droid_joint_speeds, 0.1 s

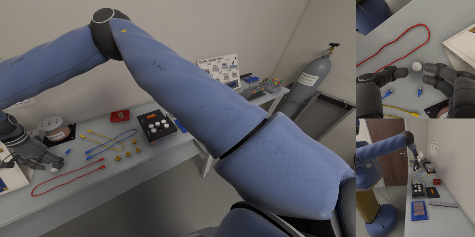R joints 108 -16 -108 83 -69 19 129, 629 373 43, 0 1 -100, 48 88 1, 30, tips 0 -27 158, 15 25 160, -15 26 160. Torso joints 618. Base. Camera 134 -33 591, 69 -30 -66, -39 -92 0

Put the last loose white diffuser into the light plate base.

[-0.08, -0.01, -0.05, -0.03, 0.03, -0.06, -0.02, 0.80, 0.000, 0.000, 0.000, 0.000, 0.000, 0.000, 0.000, 0.000, 0.000, 0.000, 0.000, 0.000, 0.00]
